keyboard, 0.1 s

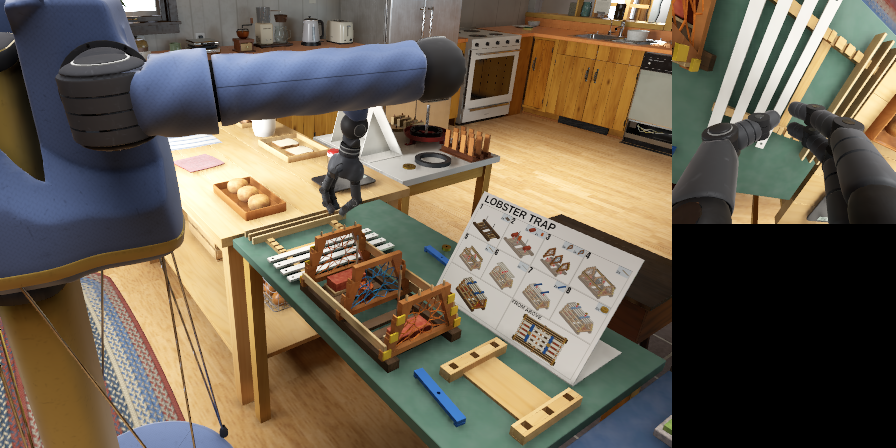R 16 655 1405, -15 99 8, -83 -17 53, 9, tips 0 -17 177, 15 15 178, -15 15 178. Camera 1575, 1 45 89, 100 -1 0

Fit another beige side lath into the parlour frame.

> a12 f12 w20 e5
